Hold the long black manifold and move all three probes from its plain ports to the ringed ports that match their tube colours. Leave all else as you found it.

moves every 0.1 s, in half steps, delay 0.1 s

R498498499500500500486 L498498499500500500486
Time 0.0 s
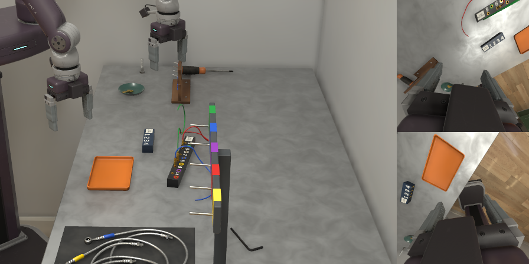C528 R427697635500600500425500434090e383585645 L488683705501600500425500434094e444572712

R504500499499498496500 L498502491499502496500
R517502498498492491486 L498508479499504489474
R534506497497486487500 L497518458495506480500
R554510492495482482485 L499528437493510471487
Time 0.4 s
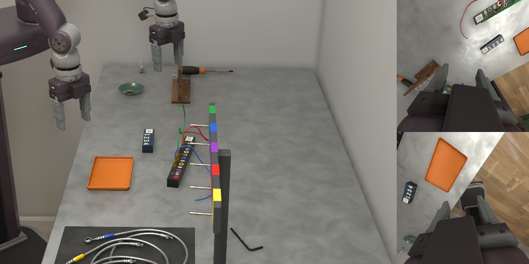C528 R431697635506600499429503430065e384587645 L488685701508600498424505435067e443572710

R565514491494480478500 L498534423491514466500
R571514490492478475486 L499538419489516466486
R571514490490478475500 L500538417486516467500
R571514492490480476486 L498538417484516467487
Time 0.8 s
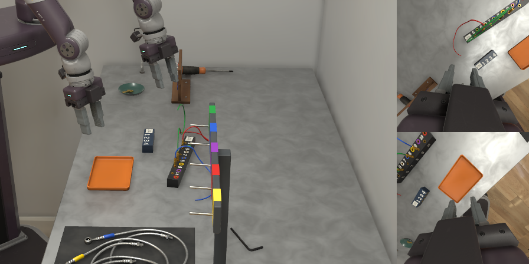C528 R447701632523597495443509418024e388592644 L489695682532594487420520444028e443576702

R571512492488480476500 L497538414482514468500
R571512490488480474486 L497538414477512469491
R569514490488482474500 L498538417473512472500
R569514490486482475493 L500538417470512475500
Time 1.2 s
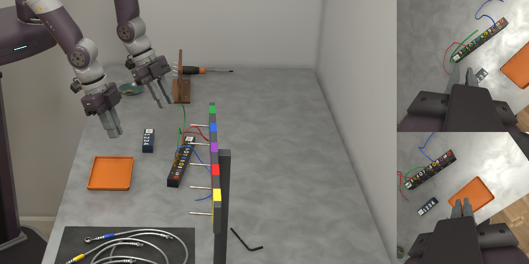C528 R460704630538592492454511412007e392600644 L489702667547584472420527446018e445587692

R569514492486482475500 L501536421467512478500
R568512494486482475500 L498532431462510486500
R569512492487484473500 L500532446460506493500
R569512492487484473500 L503536466460504502500
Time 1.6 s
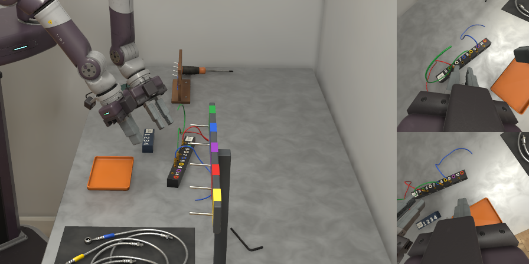C528 R477708628555583488469507405000e395610644 L489711651552568448419520445018e449601687

R560514492487484473500 L505542481464502509500
R549516495487482473500 L508544486469502514500
R534526497489482472500 L507534491478502513500
R521540500491482473500 L501518496487502509500
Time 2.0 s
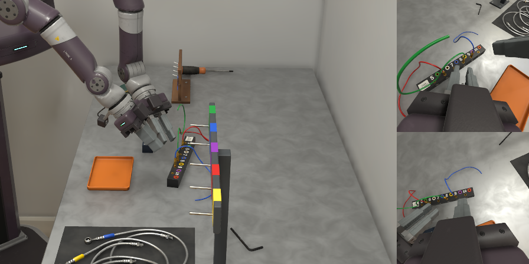C528 R486712627568572489480503402000e396622644 L491718649546561436418503443018e456615690

R513544499492484477500 L498504499
R508534500495488482500e487568494 Le505504504
R504518501497492487500
hold
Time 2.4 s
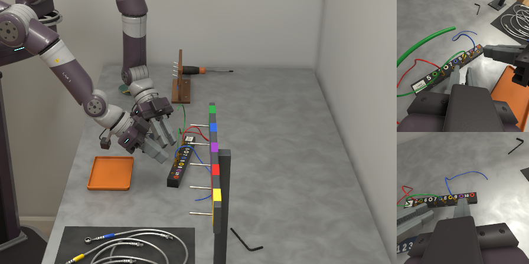C528 R489719627578562492489501401000e395635642 L491719649545561434417500444018e457616691

hold
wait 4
R496496501 L496496499
R494496500
L496496501
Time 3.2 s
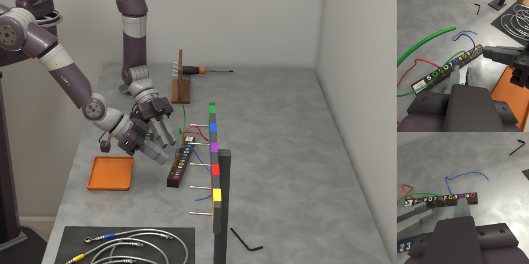C528 R489719627578562493490501401000e395635642 L491719649545561434417500444018e457616691

hold
hold
R500498500 L499500498
R511504499 L505504489
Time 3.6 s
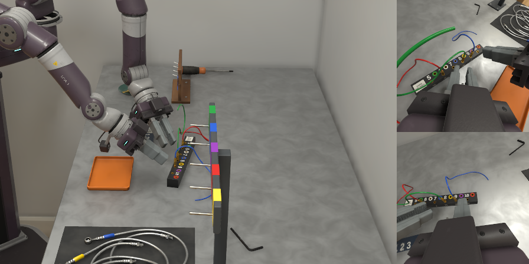C528 R489719627578562493490501401000e395635642 L491719649545561434417501444018e457616691

R525510499498500499500 L512510478
R534516497 L518514472498500499500
R534516497 L519512470
R519518497 L515506477
